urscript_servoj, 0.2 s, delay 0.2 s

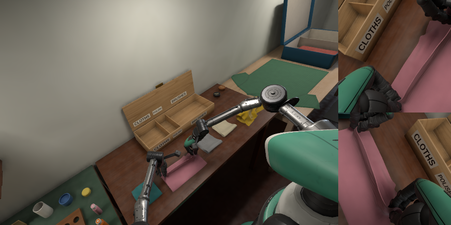R joints 110 26 -121 88 90 -48 35, 544 -59 850, -25 -14 -96, 85 45 -29, 0, tips 13 47 122, 22 54 125, 4 55 125, -12 49 122, -28 52 109. L joints 90 40 -94 85 79 -63 20, 565 143 848, -28 14 -95, -84 44 31, 0, tips 12 -41 125, 17 -50 125, 4 -49 126, -12 -47 122, -27 -49 110. Torso joints 237. Base. Camera 97 329 1692, 65 -40 -65, -62 -77 -15
servoj([1.9200, 0.4519, -2.1141, 1.5326, 1.5787, -0.8390, 0.6145]) # right
rq_move(255) # right
set_thumb([0.013, 0.047, 0.122]) # right
set_index([0.022, 0.054, 0.125]) # right
set_middle([0.004, 0.055, 0.125]) # right
set_ring([-0.012, 0.049, 0.122]) # right
set_little([-0.028, 0.052, 0.109]) # right
servoj([1.5747, 0.6928, -1.6386, 1.4754, 1.3742, -1.0982, 0.3527]) # left
rq_move(255) # left
set_thumb([0.012, -0.041, 0.125]) # left
set_index([0.017, -0.050, 0.125]) # left
set_middle([0.004, -0.049, 0.126]) # left
set_ring([-0.012, -0.047, 0.122]) # left
set_little([-0.027, -0.049, 0.110]) # left
set_torso([0.237])
set_base([0.000, 0.000, 0.0000])

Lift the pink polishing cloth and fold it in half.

servoj([1.8472, 0.3767, -2.0824, 1.3584, 1.6666, -0.8966, 0.4835]) # right
set_thumb([0.018, 0.060, 0.116]) # right
set_index([0.020, 0.044, 0.121]) # right
set_middle([0.004, 0.050, 0.123]) # right
servoj([1.5714, 0.5869, -1.6676, 1.2941, 1.4418, -1.1119, 0.2571]) # left
set_thumb([0.017, -0.065, 0.115]) # left
set_index([0.019, -0.037, 0.120]) # left
set_middle([0.005, -0.042, 0.122]) # left
set_torso([0.236])
set_base([0.000, 0.000, 0.0001])
